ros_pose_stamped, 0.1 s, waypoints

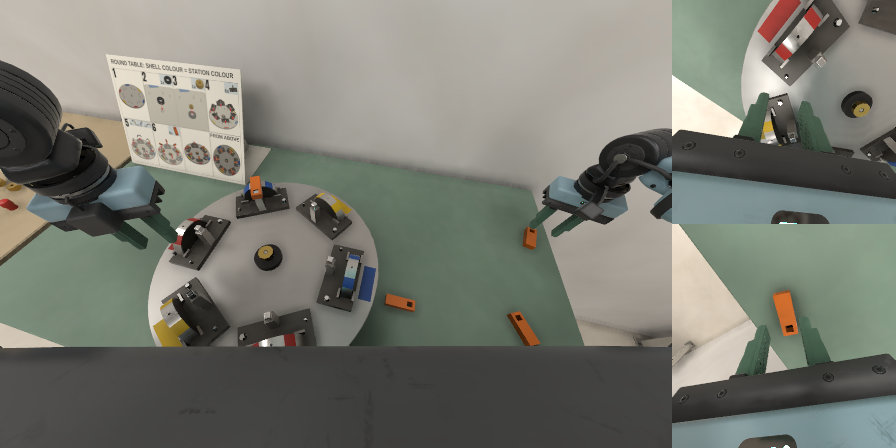R 488 -503 877, -1 -1 -100, 51 86 -1, 36. L 378 295 1006, 2 0 -100, 26 -97 1, 36. Base. Head 0 54. Camera 181 0 1315, 59 0 -81, 0 -100 0
right_pose: {position: {x: 0.4883, y: -0.5030, z: 0.8773}, orientation: {x: -0.265, y: -0.964, z: 0.004, w: 0.003}}
right_gripper: {position: 0.0358}
left_pose: {position: {x: 0.3777, y: 0.2953, z: 1.0065}, orientation: {x: 0.991, y: 0.131, z: 0.010, w: 0.002}}
left_gripper: {position: 0.0358}
base: {forward: 0.0000, left: 0.0000, turn_left: 0.000}
head: {pan: -0.002, tilt: 0.944}

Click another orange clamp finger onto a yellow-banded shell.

right_pose: {position: {x: 0.4882, y: -0.5015, z: 0.8777}, orientation: {x: -0.260, y: -0.966, z: 0.004, w: 0.001}}
left_pose: {position: {x: 0.3529, y: 0.3113, z: 1.0082}, orientation: {x: 0.991, y: 0.132, z: 0.011, w: 0.001}}
base: {forward: 0.0003, left: -0.0007, turn_left: 0.000}
head: {pan: 0.003, tilt: 0.942}
